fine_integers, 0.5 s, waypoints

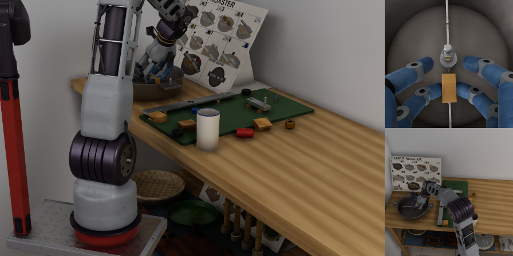R 872 66 56, 29 39 -87, 82 -57 1, 34, tips 18 -25 146, 18 25 147, -18 14 144, -18 -14 143. Camera -901 -531 656, 89 23 -38, 26 -97 2
87219,6594,5616,-25163,-13228,-6659,3430,1834,-2547,14648,1842,2483,14655,-1842,1426,14406,-1842,-1430,14343

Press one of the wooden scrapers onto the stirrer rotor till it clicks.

87274,6665,4771,-25170,-13228,-6668,3444,1834,-2559,14651,1842,2444,14599,-1842,-228,13651,-1842,211,13598
